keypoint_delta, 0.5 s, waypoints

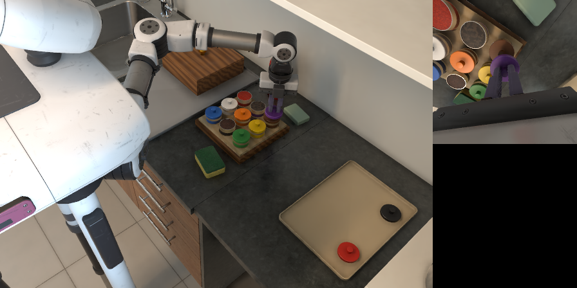R 190 827 892, 0 100 -1, 99 0 -11, 13. Base. Camera 951, 1 75 67, 100 -1 0

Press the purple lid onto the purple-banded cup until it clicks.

R458518570513500498487500502 B500500500
